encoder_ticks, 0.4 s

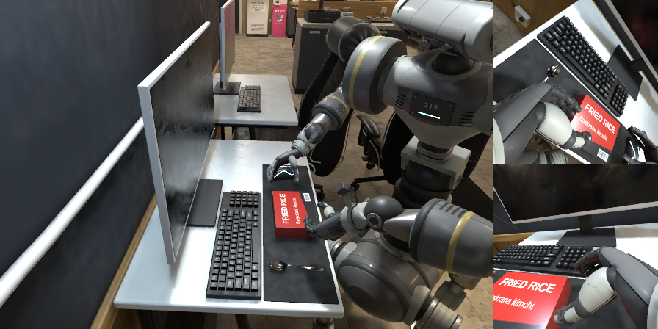R joints -56 26 26 136 -20 -3 122, 316 -332 799, 57 53 -62, 68 -74 0, 70, tips 12 -2 104, 18 81 106, 3 80 105, -10 81 102, -23 80 90. L joints 97 31 -105 120 -117 30 -52, 443 -122 862, -51 -81 -28, -66 16 74, 34, tips 13 -16 105, 18 -61 105, 4 -64 105, -10 -65 102, -23 -70 92. Torso joints 172. Camera 990 206 1380, -58 -62 -52, -73 68 1
1410,2339,2349,3595,1816,2009,3432,70,12,-2,104,18,81,106,3,80,105,-10,81,102,-23,80,90,3150,2401,858,3412,711,2386,1461,34,13,-16,105,18,-61,105,4,-64,105,-10,-65,102,-23,-70,92,172

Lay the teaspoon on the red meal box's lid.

1415,2394,2382,3586,1852,1987,3454,70,13,-2,104,18,81,106,3,80,105,-10,82,102,-23,81,89,3217,2324,854,3388,714,2590,1551,21,13,-25,104,18,-53,105,4,-57,105,-10,-56,102,-23,-59,92,172
